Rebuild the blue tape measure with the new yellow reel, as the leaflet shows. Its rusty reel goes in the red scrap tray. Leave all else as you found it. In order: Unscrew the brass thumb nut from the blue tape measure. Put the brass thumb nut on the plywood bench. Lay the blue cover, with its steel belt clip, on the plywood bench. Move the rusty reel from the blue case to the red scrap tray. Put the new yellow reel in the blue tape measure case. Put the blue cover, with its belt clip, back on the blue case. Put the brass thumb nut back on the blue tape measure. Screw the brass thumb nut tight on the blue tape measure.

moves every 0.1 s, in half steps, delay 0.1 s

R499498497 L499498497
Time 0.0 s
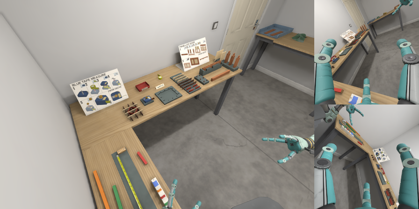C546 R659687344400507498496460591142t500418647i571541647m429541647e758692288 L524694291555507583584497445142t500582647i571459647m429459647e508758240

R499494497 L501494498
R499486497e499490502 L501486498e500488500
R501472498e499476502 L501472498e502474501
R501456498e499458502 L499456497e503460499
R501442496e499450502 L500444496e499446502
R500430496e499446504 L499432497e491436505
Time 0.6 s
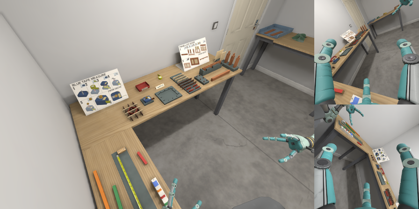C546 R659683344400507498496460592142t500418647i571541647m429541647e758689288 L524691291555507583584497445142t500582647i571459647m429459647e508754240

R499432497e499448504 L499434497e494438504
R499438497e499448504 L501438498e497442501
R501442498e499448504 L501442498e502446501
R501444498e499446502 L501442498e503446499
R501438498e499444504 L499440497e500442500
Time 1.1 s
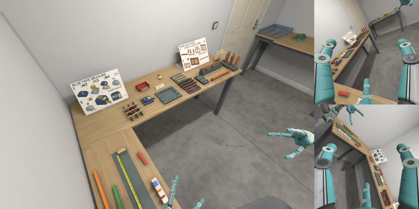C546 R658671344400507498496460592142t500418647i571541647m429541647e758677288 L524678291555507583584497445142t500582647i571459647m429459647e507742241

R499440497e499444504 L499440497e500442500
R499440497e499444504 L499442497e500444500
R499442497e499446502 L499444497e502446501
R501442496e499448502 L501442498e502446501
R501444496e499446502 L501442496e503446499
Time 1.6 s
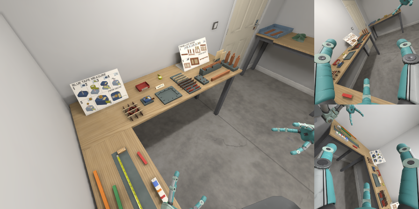C546 R658659344400507498496460592142t500418647i571541647m429541647e758666288 L524666291555507583584497445142t500582647i571459647m429459647e507730241

R501442496e499446502 L501440496e502444501
R499442497e499444504 L500442496e503444499
R499448497e499444502 L499448497e508450497
R499460497e499452502 L499460497e511460494
R499474497e501470503
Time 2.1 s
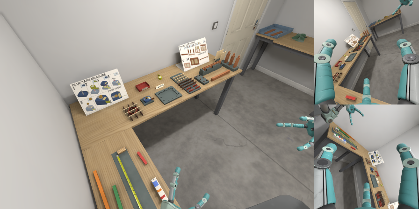C546 R659648344400507498496460592142t500418647i571541647m429541647e758654288 L524655291555507583584497445142t500582647i571459647m429459647e507719241

hold
hold
hold
E499501
E486512
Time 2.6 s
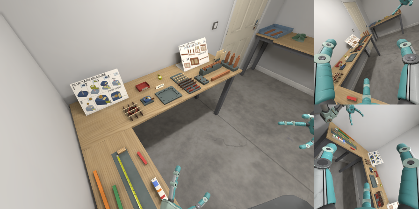C546 R658645344400507499496460591142t500418647i571541647m429541647e758650288 L524653291555507583584497445142t500582647i571459647m429459647e509716240

E458534
E426560
E402579
E397584
E414570
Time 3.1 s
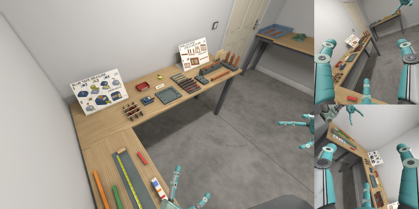C546 R658645344400507499496460591142t500418647i571541647m429541647e758650288 L524653291555507583584497445142t500582647i571459647m429459647e509716240

E446545
hold
hold
hold
hold
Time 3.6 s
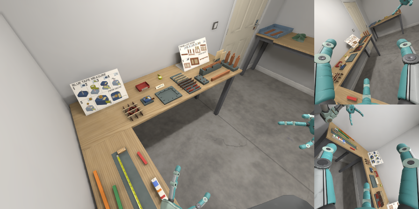C546 R658645344400507499496460592142t500418647i571541647m429541647e758650288 L524653291555507583584497445142t500582647i571459647m429459647e509716240

hold
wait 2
B503499501
B507498504
B511497507
B516496509
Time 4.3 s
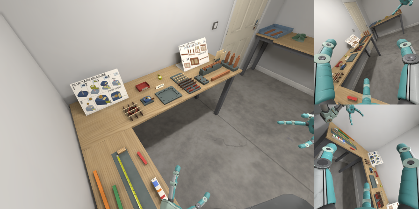C546 R658645345400507498495460591142t500418647i571541647m429541647e758650290 L524652291554507584584497446142t500582647i571459647m429459647e509716241

B521494512
B526493514
B529492517
R502498498 B533491519
B537489522
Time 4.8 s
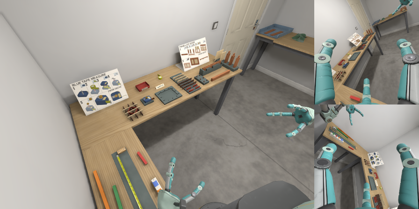C546 R651645361401507493491460591142t500418647i571541647m429541647e755650309 L520653300550507587587497451142t500582647i571459647m429459647e508716248

B541489523
B545488525
B548487527
B551486529
B554486531
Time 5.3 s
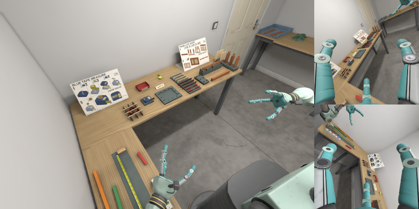C546 R639645387402507483482460590142t500418647i571541647m429541647e747650343 L514652315541507591591497459142t500582647i571459647m429459647e506716261

B557486532
B558485533
L498498498 B560484534
B562484535
B563484536
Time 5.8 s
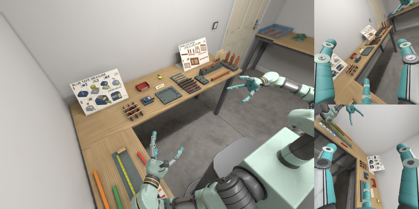C546 R618645420404507471471460587142t500418647i571541647m429541647e731650389 L503652332530507595595497470142t500582647i571459647m429459647e502716278

B563484537
B564484537
B565483536
B564483536
B564484536
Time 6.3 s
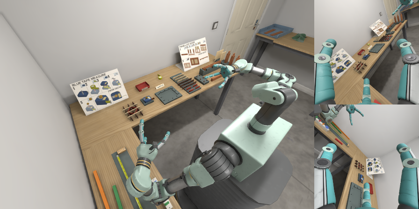C546 R590645453409507459460460582142t500418647i571541647m429541647e706650437 L488652351517507598599497484142t500582647i571459647m429459647e495716296

B563484536
B562484535
B560484534
B558485533
B556486532
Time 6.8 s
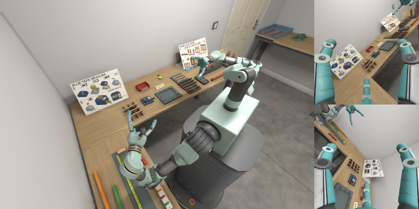C546 R559645481415507447449460576142t500418647i571541647m429541647e677650480 L472652366504507600600497497142t500582647i571459647m429459647e485716313

B553486531
B550486529
B548487527
B545489525
B541489523
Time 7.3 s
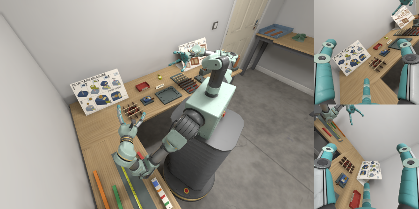C546 R532645501422507438441460570142t500418647i571541647m429541647e647650514 L457652377493507599600497507142t500582647i571459647m429459647e476716326

B537490521
B533491519
B529492517
B524493515
B520494512
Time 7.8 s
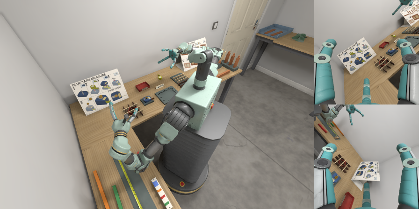C546 R511645512426507433436460566142t500418647i571541647m429541647e625650535 L446652383486507599599497515142t500582647i571459647m429459647e469716334

B516496509
B512497506
B507498504
hold
hold
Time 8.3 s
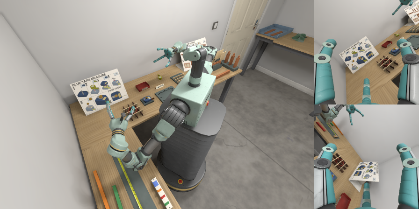C546 R504645516428507431434460564142t500418647i571541647m429541647e616650543 L442652386483507598598497517142t500582647i571459647m429459647e465716337

hold
hold
hold
hold
R501500498
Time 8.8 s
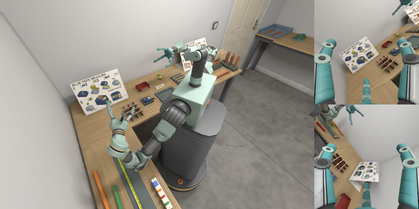C546 R504645516428507431434460564142t500418647i571541647m429541647e615650543 L442652385483507598598497517142t500582647i571459647m429459647e465716337

R500506493504498501500
R498518484509494501500
R491534477514490500500
R485550468521486502500
R477566459528480502500e452532519
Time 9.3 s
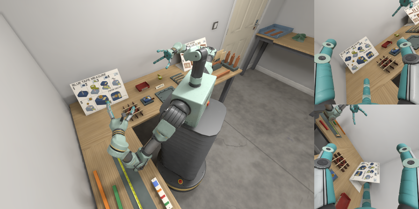C546 R503649514430510429433457560142t500418647i571541647m429541647e614651544 L442652385483507598598497517142t500582647i571459647m429459647e465716337

R472580448534476503500e436534520
R469590439543470504500e425532523
R466600432549464506500e415532523
R464606428556460506500e399532522
R459610428562456507500e390522521
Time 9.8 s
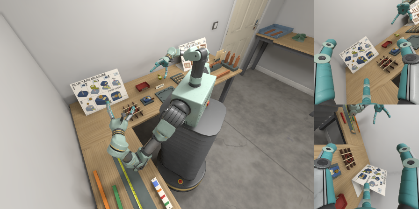C546 R497667503445528422425442532142t500418647i571541647m429541647e602658547 L442652385483507598598497517142t500582647i571459647m429459647e465716338

R458612429568452509500e382512518
R456612435573450512500e371496513
R458606444579448514500e372486509
R457600457583446516500e369476502
R457588471586446518500e371462496
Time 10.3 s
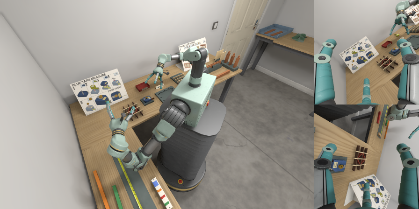C546 R488693489469566432431435469142t500418647i571541647m429541647e574659551 L442652385483507598598497517142t500582647i571459647m429459647e465716337

R454576489586446518500e371450489
R453562502586448518500e380444483 Le499500502
R451548513583452519500e389440479
R451530520578456520500e402436474
R452518526572460519500e415438473 Le504500501
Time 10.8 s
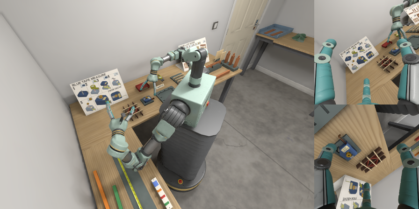C546 R480706489477591465456459420142t500418647i571541647m429541647e554651549 L442652385483507598598497517142t500582647i571459647m429459647e465716337

R458508527563464517500e426444470
R461498527555470515500e440450475
R468496522544476513500e452456475
R476494518534482510500e466470482
R485494512522488507500e479482488
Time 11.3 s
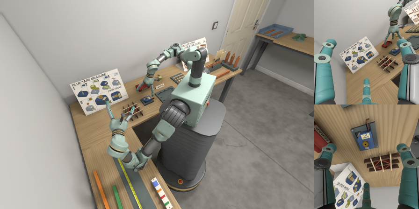C546 R471708496471596498479491403142t500418647i571541647m429541647e540640544 L442652385483507598598497517142t500582647i571459647m429459647e466716337

R493494507512494503500e487492494
Re490492493
hold
hold
hold
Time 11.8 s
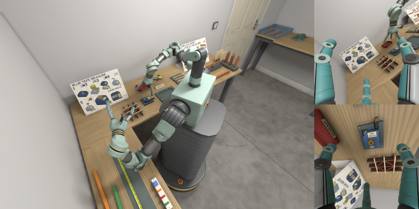C546 R469708497470595504483498401142t500418647i571541647m429541647e537637542 L442653385483507598598497517142t500582647i571459647m429459647e465716337

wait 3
R504496501
hold
R506494499
R504496501
hold
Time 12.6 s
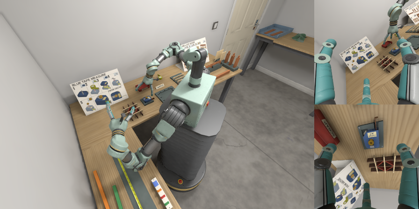C546 R469707497469595504483498401142t500418647i571541647m429541647e537637542 L442652385483507598598497517142t500582647i571459647m429459647e465716337

hold
R503506499498508496500t500507500i494496500m506496500
R503516499496514492500t500512500i490494500m510494500
R503524499492520490500t500511500i490494500m510494500
R503526499492524487500t500509499i491495499m509495499
R503528499492526487500t500506500i491495500m509495500
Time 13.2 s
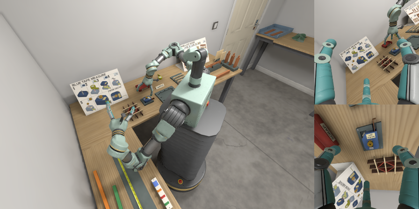C546 R470709497473596503477497403126t500429647i562535647m438535647e536638542 L442652385483507598598497517142t500582647i571459647m429459647e465716337

R503528499493526486500t500505500i490495500m510495500
R503528499493526486500t500506500i490494500m510494500
R504528501493526486500t500507500i490494500m510494500
R506528499494526487500t500508500i490494500m510494500
R503526499494526487500t500508500i490494500m510494500
